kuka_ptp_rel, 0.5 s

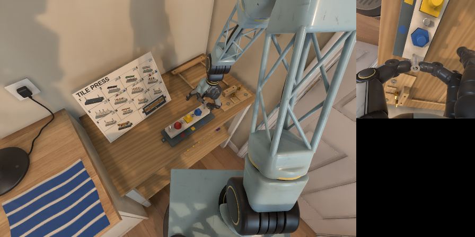R joints -4 27 4 129 1 22 -46, 559 73 899, 4 4 -100, 60 80 5, 12, tips 0 -20 158, 30 94 176, 0 15 160, -30 97 176. Torso joints 510. Base. Head 1 59. Camera 8 205 1646, 52 1 -85, 2 -100 0

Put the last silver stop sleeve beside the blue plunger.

PTP_REL {A1 -0.01, A2 2.59, A3 -0.06, A4 0.19, A5 -0.24, A6 -2.81, A7 0.08}
GRIP(0.0)
